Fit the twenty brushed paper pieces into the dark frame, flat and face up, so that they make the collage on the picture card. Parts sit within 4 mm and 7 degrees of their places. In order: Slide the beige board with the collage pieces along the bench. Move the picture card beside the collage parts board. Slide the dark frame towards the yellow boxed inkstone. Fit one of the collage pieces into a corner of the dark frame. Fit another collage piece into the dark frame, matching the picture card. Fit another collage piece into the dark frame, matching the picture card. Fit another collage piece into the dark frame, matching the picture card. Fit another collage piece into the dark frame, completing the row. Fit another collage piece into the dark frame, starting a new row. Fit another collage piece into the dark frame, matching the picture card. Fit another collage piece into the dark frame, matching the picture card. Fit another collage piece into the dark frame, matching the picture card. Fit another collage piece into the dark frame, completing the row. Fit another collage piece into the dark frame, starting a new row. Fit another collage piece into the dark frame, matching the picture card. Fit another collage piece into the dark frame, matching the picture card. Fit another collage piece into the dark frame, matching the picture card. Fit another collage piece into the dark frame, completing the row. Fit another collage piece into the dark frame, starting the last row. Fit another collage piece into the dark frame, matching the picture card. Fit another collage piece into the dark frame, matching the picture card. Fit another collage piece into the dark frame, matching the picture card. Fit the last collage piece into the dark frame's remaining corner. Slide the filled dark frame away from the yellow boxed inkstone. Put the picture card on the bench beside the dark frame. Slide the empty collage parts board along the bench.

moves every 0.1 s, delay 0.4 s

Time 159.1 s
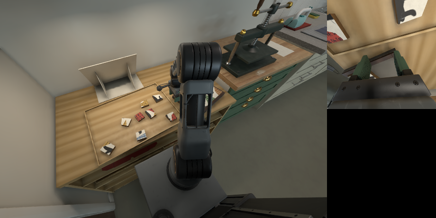C554 R510654380500600500463500593058e518546318 E473554

R451500474499511500500
R452500474499511500500
R451499474500511501500
R451499474500511501500
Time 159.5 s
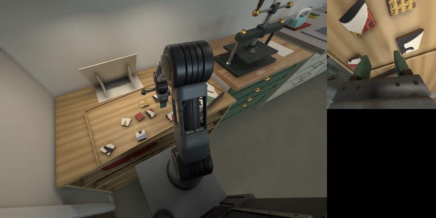C554 R489654368500600501478499598058e511544312 E473554

R451500474499511501500
R451501474499511501500
R454501475500510500500
R458503478500509500500
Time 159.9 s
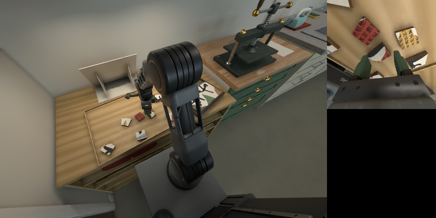C554 R469654357500600501495499600058e503544307 E473554

R468508484499507501500
R480510491499504501500
R490507496500502501500
R496503499
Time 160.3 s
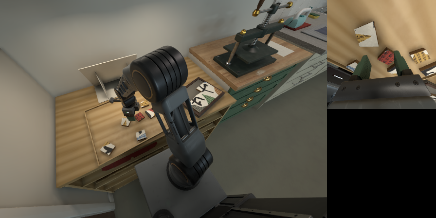C554 R449655346501600501510499599058e494546304 E473554

R500501500500500500500
hold
hold
hold
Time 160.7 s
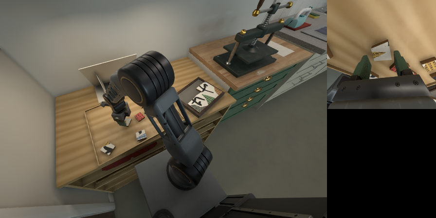C554 R444657343500600500514500599058e491548305 E473554

R500507500
R500514500
R500515500
R501511500
R500505500
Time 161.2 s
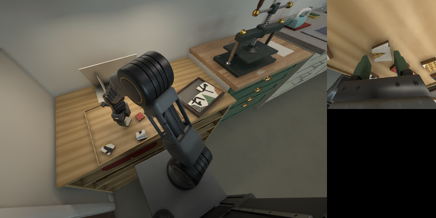C554 R444659343500600500514500599058e490548305 E473554

R500502500
hold
R500500500500500500490
hold
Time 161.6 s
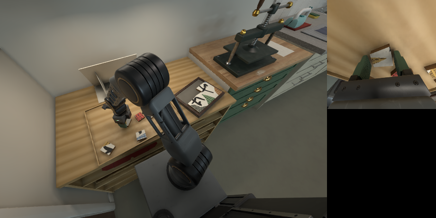C554 R444663343500600500514500599058e488550307 E473554

hold
hold
hold
R501500500500500500497
hold
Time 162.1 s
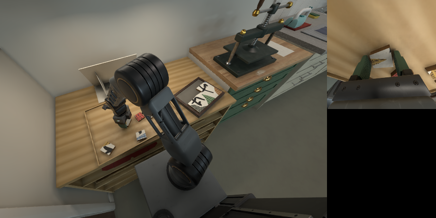C554 R444664343500600500514500599057e488550307 E473554

hold
hold
R500491500
R501483501500501500500
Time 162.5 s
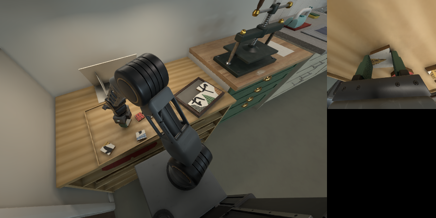C554 R444664343500600500514500599050e488550307 E473554

R509478505500506500500
R519480511500512500500
R533487518500519500500
R544495523499526500500
R548499526500529500500
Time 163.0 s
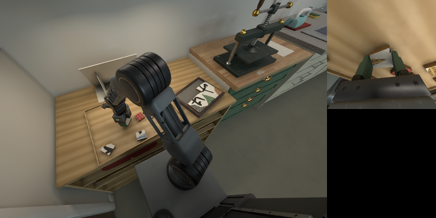C554 R445659343500600500516500599050e492547305 E473554

R549500526500530500500
R549500525500530499500
R549501526500530499500
R549501526500530499500
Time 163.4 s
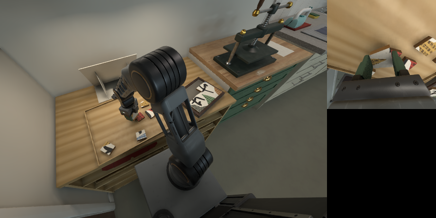C554 R460654351499600500546501589050e501544306 E473554

R549500526500530500500
R549500526500529500500
R549501526500530499500
R549501526500530499500
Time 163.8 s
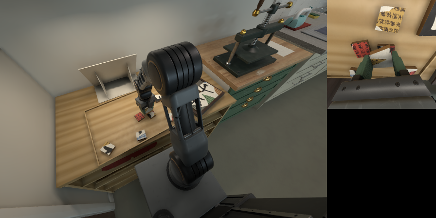C554 R483654364500600500583501555050e509544310 E473554

R550500527500530499500
R549500527500529499500
R549500526500529499500
R549500526501530499500
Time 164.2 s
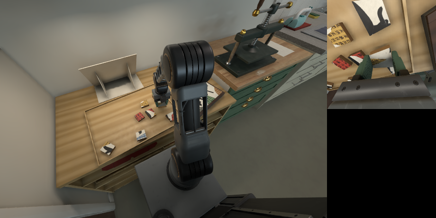C554 R502654374499600499598501519050e517545315 E473554

R549500526501530499500
R549501527500530500500
R549501527500529500500
R547501525500528499500
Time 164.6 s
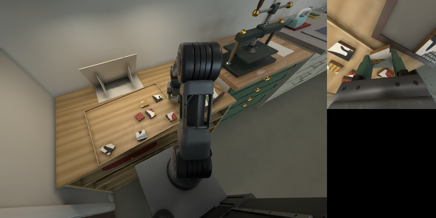C554 R523654385499600499597500476050e525549322 E473554

R542502522500526499500
R532505517500520499500
R521507512501513499500
R510505506501506500500
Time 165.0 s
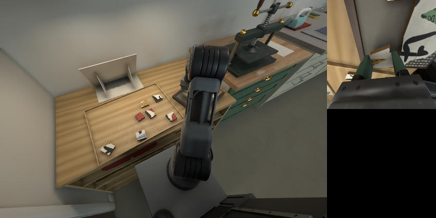C554 R544654396499600500577500436050e534556329 E473554

hold
hold
R500500500500500499500
R500500500
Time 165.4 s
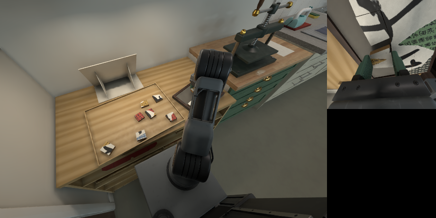C554 R556657403500600500558500418050e539561333 E473554

hold
hold
R500504500
R500508500500499500500
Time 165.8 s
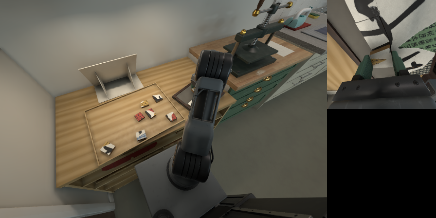C554 R556657403500600500557500418050e539561334 E473554

R501508500
R502505500
R503503500
R504501500
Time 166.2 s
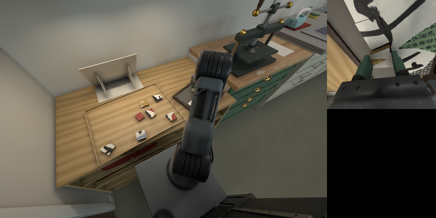C554 R556658403500600500558500418050e539562334 E473554

hold
hold
hold
R501500500500500500505
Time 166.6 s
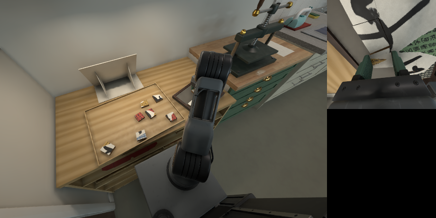C554 R558660403500600500558500418050e539563335 E473554

hold
hold
hold
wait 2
R499492500
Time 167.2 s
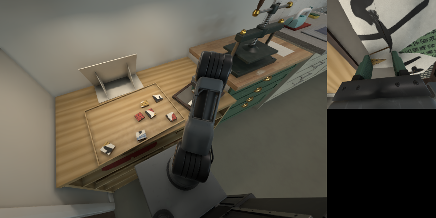C554 R558660403500600500558500419055e540563335 E473554

R497484499500499500506
R485485497500491500500
R470491495500481500500
R457496493500473500500
R450498491500468500500
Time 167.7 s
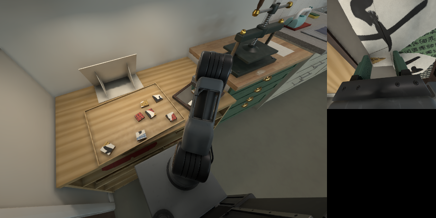C554 R557656403500600500558500419055e539561333 E473554

R447499490500466500500
R446500490500467500500
R447500490500467501500
R447500490499466501500
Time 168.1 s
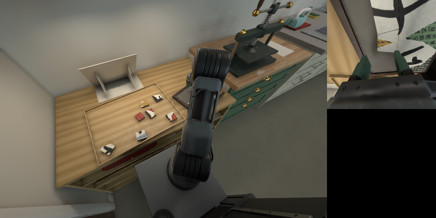C554 R544654400500600500580500440061e531556330 E473554

R447500491500466500500
R447500491500467500500
R450501491500469501500
R454503491500471501500
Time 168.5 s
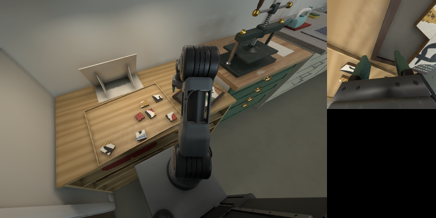C554 R518654395500600500600500493061e521553327 E473554

R466508494500479500500
R479511497500487500500
R491508499
hold
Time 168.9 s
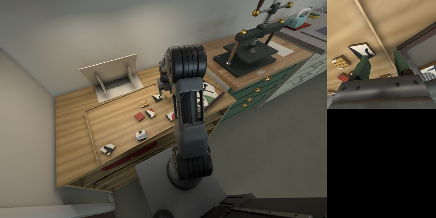C554 R498654392500600500594500535061e512553326 E473554

R500500500500500500500
hold
R500500500
hold
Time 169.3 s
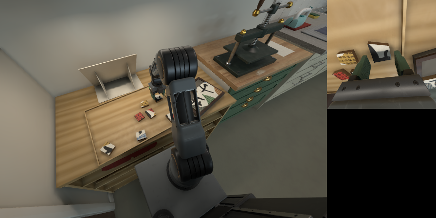C554 R490658390500600500587500550061e509554327 E473554

hold
R499507500500499500500
R499514501500497500500
R499515501
R500511500
R500506499
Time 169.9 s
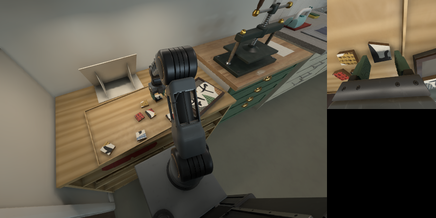C554 R490660390500600500586500551061e509555327 E473554

R500502500
hold
R500499500500500501489
hold
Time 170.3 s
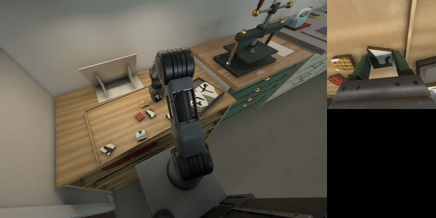C554 R490664390500600500585500553061e508557330 E473554

R500500500500500500500
hold
hold
hold
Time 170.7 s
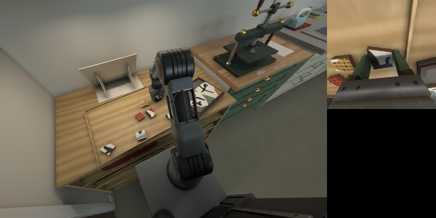C554 R490664390499600500585500552061e508557330 E473554

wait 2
R500491500
R502482500500501500500
R511478500500507500500
R523480502500515500500
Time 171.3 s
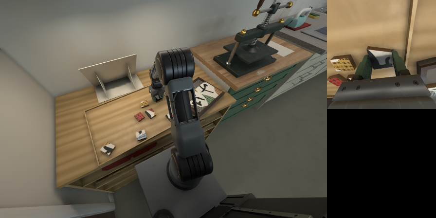C554 R490664391500600500585500553052e508557330 E473554

R539488503499524500500
R550495503499532500500
R555499503500535500500
R556500503500536500500
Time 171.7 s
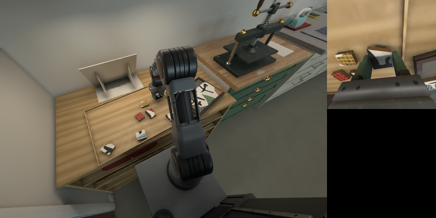C554 R493656391500600500589500546052e512553326 E473554

R555501503500535500500
R555501504500535499500
R553500503500533499500
R549501503500531499500
